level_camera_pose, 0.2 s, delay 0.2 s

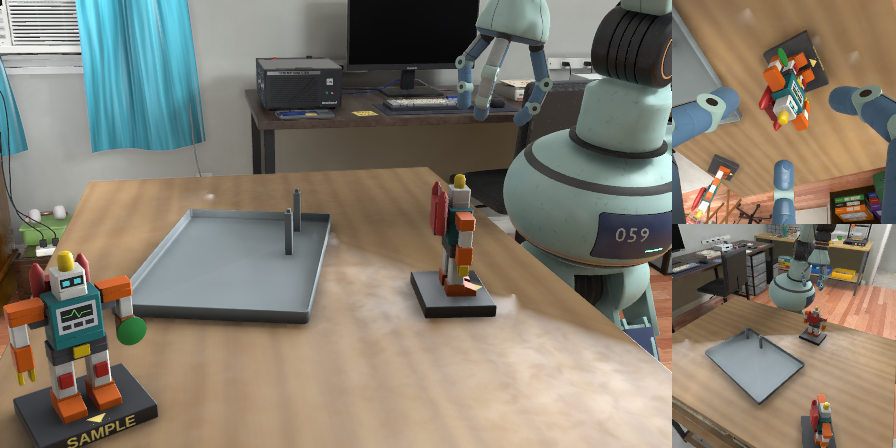R 206 166 897, -21 98 -5, 57 8 -82, 74, tips 0 -45 146, 39 22 147, -39 23 146. Base. Camera 423, 0 35 94, 100 -1 0
R551541474479598495557508418074t500500500i500500500m500500500 B500500500

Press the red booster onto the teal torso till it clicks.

R552541475479598496557509418074
